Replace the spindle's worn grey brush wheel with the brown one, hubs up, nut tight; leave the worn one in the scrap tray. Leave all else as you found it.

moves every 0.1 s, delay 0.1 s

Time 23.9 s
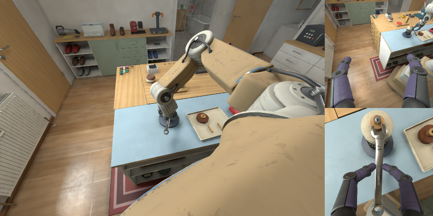C547 R514643361509590543598500480012t500486646i500514647e540544359 L365562212513551585599491490126t500575646i500426647e411534134 E458548

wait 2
R500503505
R500503507500499500500
R500503508
R500503508
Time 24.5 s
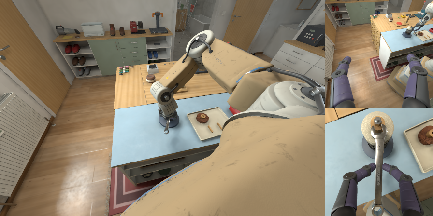C547 R514643363508590543598500481012t500486646i500514647e541544359 L365562212513551585599491490126t500575646i500426647e411534134 E458548

R500503508
R500503508
R499503508
R499503508
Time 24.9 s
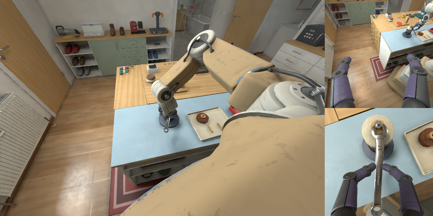C547 R514644365508590543598500481012t500486646i500514647e542544359 L365562212513551585599491490126t500575646i500426647e411534134 E458548

R499503507
R500503507
R501502503
L503501505
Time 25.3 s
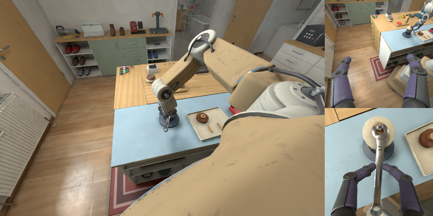C547 R514643366508590543598500481012t500486646i500514647e542544360 L365562212513551585599491490126t500575646i500426647e411534135 E458548

R500503503
hold
hold
hold
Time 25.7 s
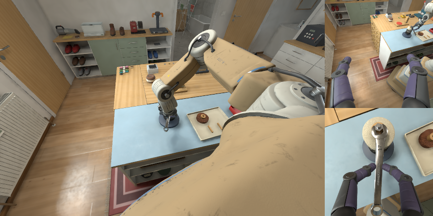C547 R514643366508590543598500481012t500486646i500514647e542544359 L365562212513551585599491490126t500575646i500426647e411534134 E458548

hold
hold
R500503504
hold
R500503505
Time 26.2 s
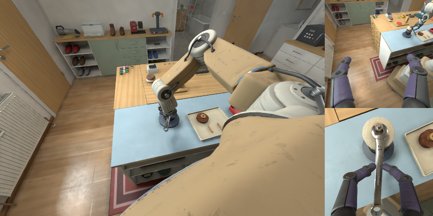C547 R514643366508590543598500481012t500486646i500514647e543544360 L365562212513551585599491490126t500575646i500426647e411534134 E458548

hold
hold
hold
R501503502499499500500
R502503502499498500500
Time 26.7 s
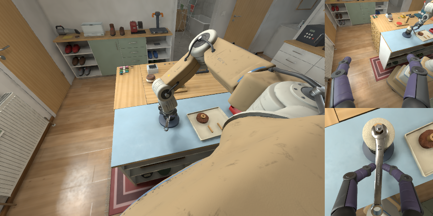C547 R514643367508590543598500481012t500486646i500514647e543544360 L365562212513551585599491490126t500575646i500426647e411534134 E458548

R502503502500497500500
R502503503500497500500
R503503503499496500500
R504503502499495500500
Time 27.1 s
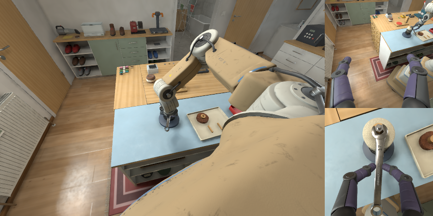C547 R515643366506590544599500486012t500486646i500514647e545544360 L365562212513551585599491490126t500575646i500426647e411534134 E458548

R505504502499495500500
R505504503499495499500e492502499
R506504503499496499500e493503500
R507504502499495500500e494502499
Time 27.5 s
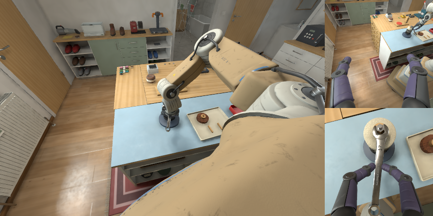C547 R516643366503590544600500493012t500485647i500513646e550545360 L365562212513551585599491490126t500575646i500426647e411534134 E458548

R507504503499495500500e493501499 Le501493500
R508504503499494499500
R508504503500494499500
R509505503499493499500e498503500
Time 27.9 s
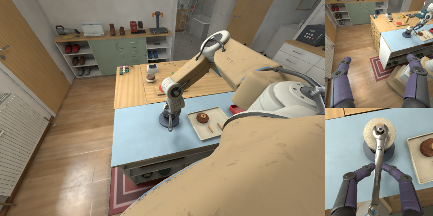C547 R518643366500590544600500500012t500484647i500513646e555545361 L365562212513551585599491490126t500575646i500426647e411534134 E458548

R509504503499492500500e504504500
R511505504499492500500e506503500
R511505504499491499500e504503499
R511505504499490499500e508503499
